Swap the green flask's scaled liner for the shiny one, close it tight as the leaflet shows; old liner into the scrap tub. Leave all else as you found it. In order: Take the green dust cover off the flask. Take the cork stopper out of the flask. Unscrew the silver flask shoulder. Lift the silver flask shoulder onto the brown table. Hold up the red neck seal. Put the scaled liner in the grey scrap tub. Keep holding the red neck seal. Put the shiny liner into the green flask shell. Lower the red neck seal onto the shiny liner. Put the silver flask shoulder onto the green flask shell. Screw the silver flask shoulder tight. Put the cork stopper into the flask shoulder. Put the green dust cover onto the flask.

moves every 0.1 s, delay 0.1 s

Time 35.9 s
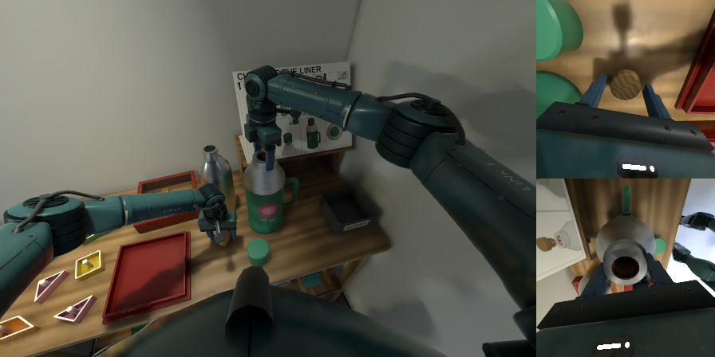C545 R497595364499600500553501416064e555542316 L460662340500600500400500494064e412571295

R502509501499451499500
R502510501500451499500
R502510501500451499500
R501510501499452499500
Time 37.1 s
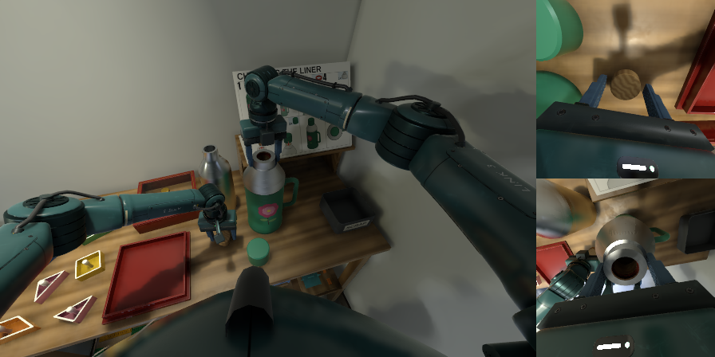C545 R498595364500600500596500529078e555543316 L460662339500600500400500494064e412571295

R500500499500503500500
R499500499500523500500
R500501500500544500500
R500501500500555500500
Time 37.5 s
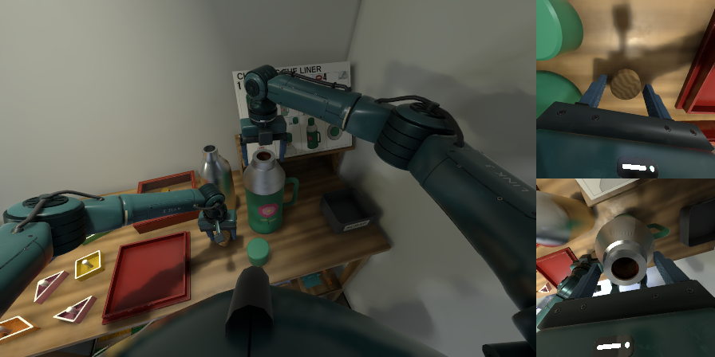C545 R498595364500600500600500508092e555543316 L460662340500600500400500494064e412571295

R500500500501556500500e502499500
R500499500501556500500
R500499500501557500500
R500500500500557500500
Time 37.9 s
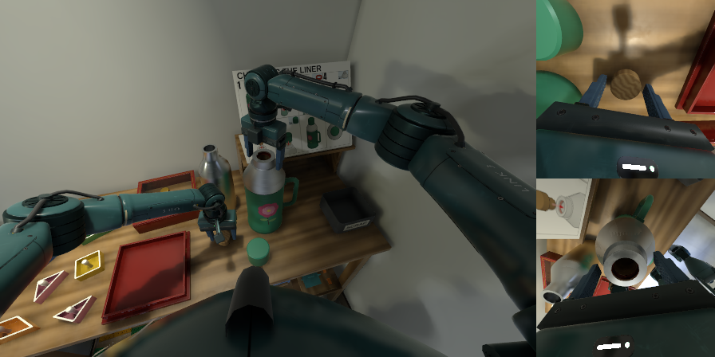C545 R498595364500600500575501434092e555543316 L460662339500600500400500494064e412571295

R500501500500557500500
R500501500500557500500e498499501
R500500500500557500500
R500500500500557500500
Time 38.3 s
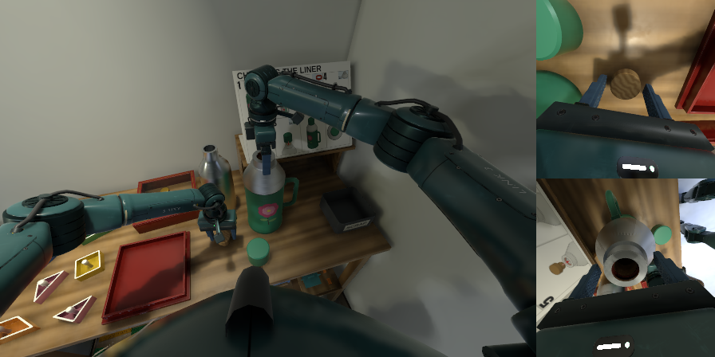C545 R498595364500600500503500400092e555544316 L460662339500600500400500494064e412571295

R500500500500557500500
R500500500500557499500
R500500500500557499500
R500501500501556500500e501501500
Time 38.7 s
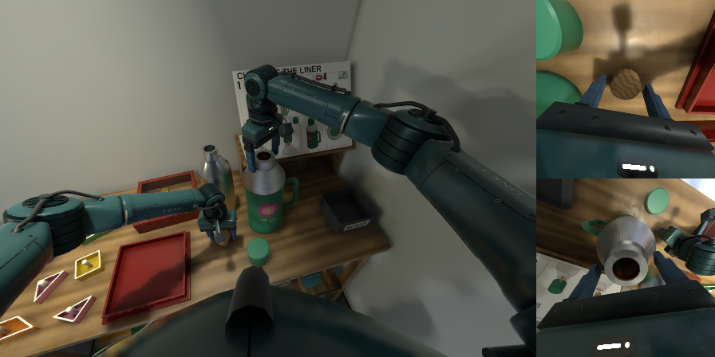C545 R498595364500600500429500429092e555545316 L460662339500600500400500494064e412571295

R500501500501556500500
R500500500500557500500
R499500500500557500500
R500500500501557500500
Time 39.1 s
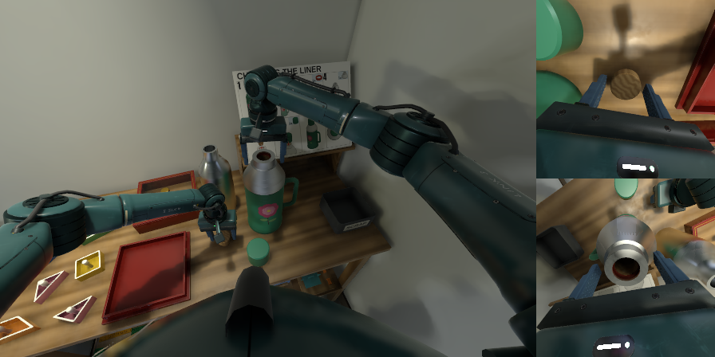C545 R498595364500600500401500513092e554547315 L460662339500600500400500494064e412571295

R500500500501557500500e501501500
R501500500500557500500
R500500500500557500500
R500501499500557500500
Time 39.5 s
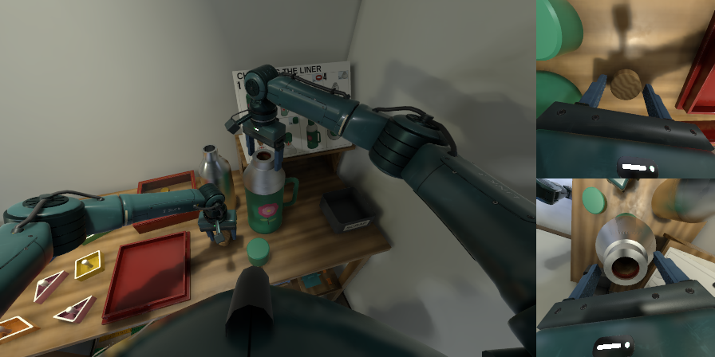C545 R498595364500600500433500575092e554547315 L460662339500600500400500494064e412571295

R500500500501553500500e499501501
R500500500501534500500
R500500500500513500500
hold
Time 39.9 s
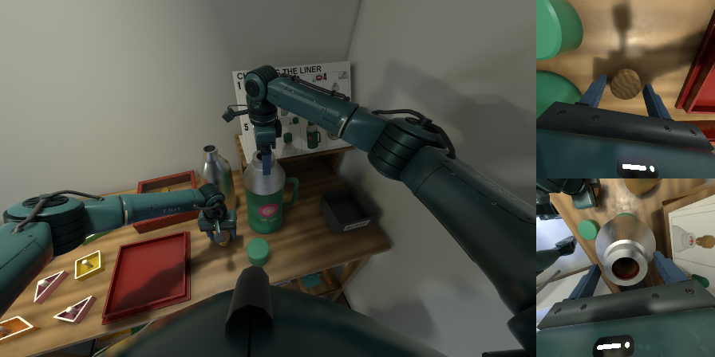C545 R498595364500600500488500599092e554549315 L460662339500600500400500494064e412571295

hold
R500498501500500500460
R500497501500500500460
R500498501500500500461
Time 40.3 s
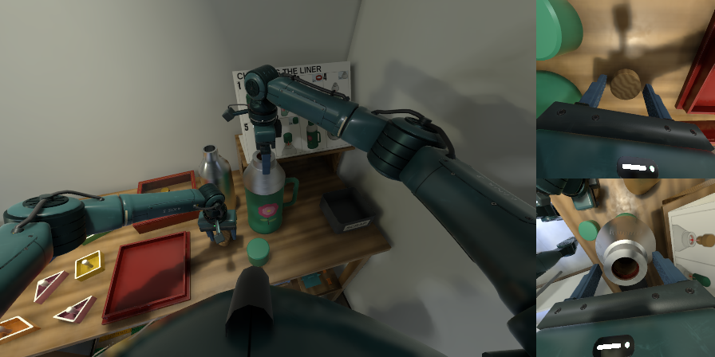C545 R498595364500600500488500599085e554549315 L460662339500600500400500494064e412571295

hold
hold
hold
R500501501500492500500
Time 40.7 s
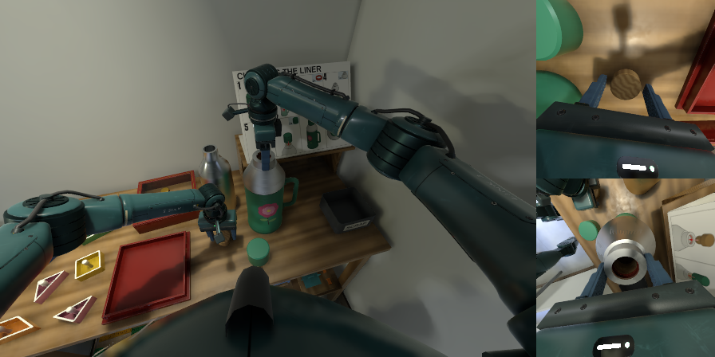C545 R498595364500600500488500599064e554548315 L460662339500600500400500494064e412571295

R500501501500482500500
R500502501500465500500
R500502500500451500500
R500501500500444500500
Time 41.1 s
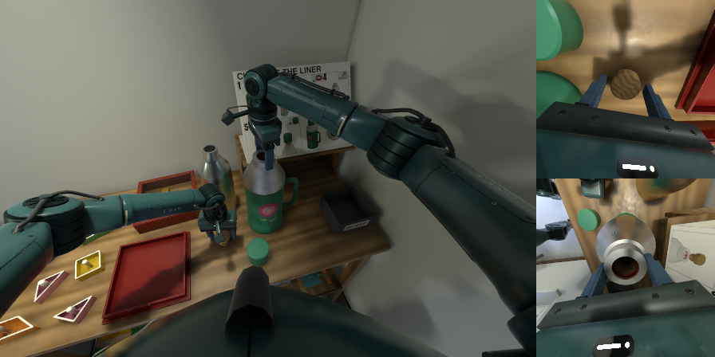C545 R498595364500600500454500589064e554548315 L460662340500600500400500494064e412571295

R500501501499442500500e501495500
R500501501499442500500
R500501500499442500500
R500501500499442500500
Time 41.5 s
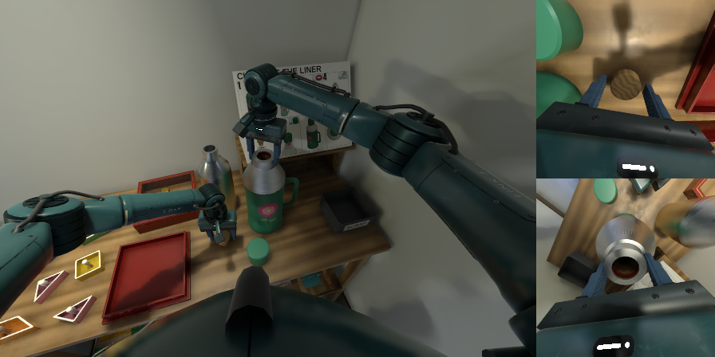C545 R498594364500600500404500527064e554547316 L460662340500600500400500494064e412571295

R500501500499442500500e500497500
R501501500500442500500
R501501500500442500500
R501501501500442500500e500496501
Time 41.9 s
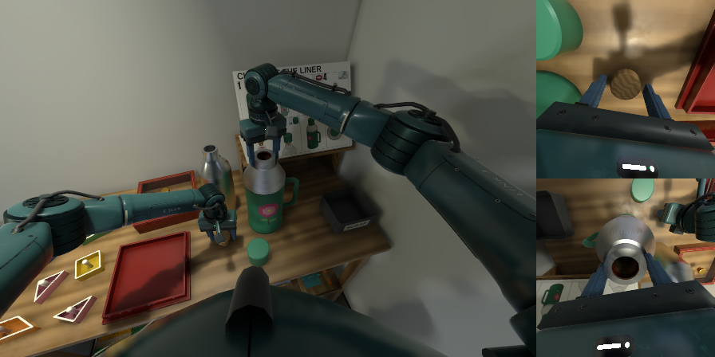C545 R498594364499600500415500447064e555546316 L460662340500600500400500494064e412571295

R501501501499442499500
R501501501499442499500
R500501500500442500500
R501501500500442500500
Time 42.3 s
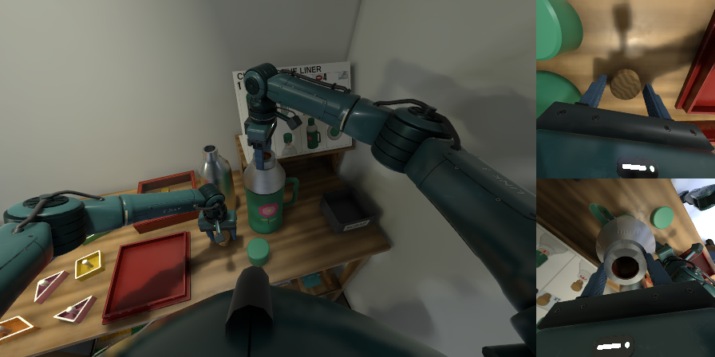C545 R498594364500600500493500400064e555545316 L460662340500600500400500494064e412571295

R501501500500443500500e501496501
R501501501499442500500
R501501501499442500500
R500501501499442499500
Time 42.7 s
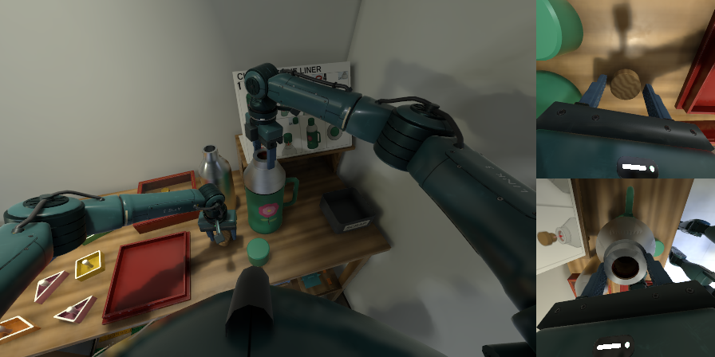C545 R498594364499600500561500421064e555544316 L460662340500600500400500494064e412571295

R500502500500442499500
R500502500500442500500e500496501
R501501500499445500500
R500500501499457499500
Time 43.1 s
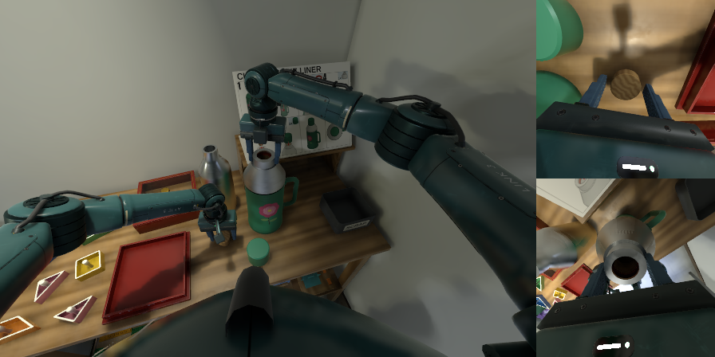C545 R498594364499600500600501491064e555543316 L460662340500600500400500494064e412571295

R500498501500472499500
R500495501500487500500
R500493501
hold
